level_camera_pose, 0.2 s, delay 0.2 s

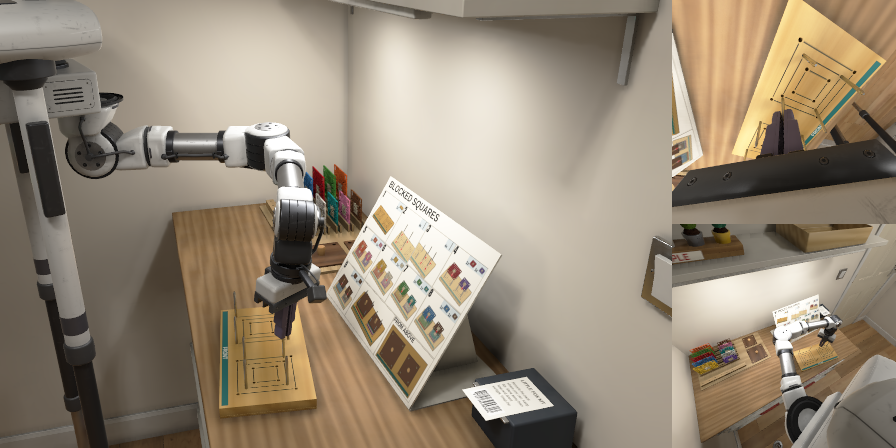R -95 612 989, -13 98 12, -67 0 -74, 3. Base. Camera 702, 0 38 92, 100 0 0
R476653497487598512433500426003 B500500500

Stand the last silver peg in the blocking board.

R476656497487598512433500426000
